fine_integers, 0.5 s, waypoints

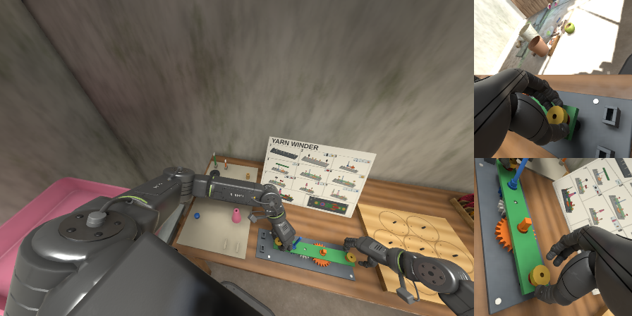R 435 -241 84, 0 0 -100, 48 88 0, 36, tips 13 15 104, 20 64 105, 5 63 105, -9 34 55, -18 33 50. L 357 -5 66, 0 1 -100, 41 91 0, 22, tips 13 -20 104, 21 -53 105, 5 -56 104, -8 -36 47, -18 -35 43. Base. Camera 123 39 700, 61 34 -72, 49 -87 0
43526,-24149,8369,-7849,-30405,-36,3623,1278,1488,10421,1983,6397,10513,520,6344,10489,-858,3351,5528,-1815,3255,4982,35668,-466,6607,-6526,-30692,-86,2158,1266,-1995,10410,2063,-5267,10472,526,-5558,10436,-837,-3579,4724,-1818,-3497,4292,0,0,0

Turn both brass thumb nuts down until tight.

43478,-24096,6612,-7847,-30399,-37,3637,1291,1464,10423,1980,6404,10511,520,6351,10486,-864,3362,5488,-1791,3263,4975,36279,-913,6554,1366,-31408,-21,2865,1251,-1581,10439,2102,-5680,10506,534,-5899,10460,-883,-3527,4690,-1767,-3410,4354,-1,9,0
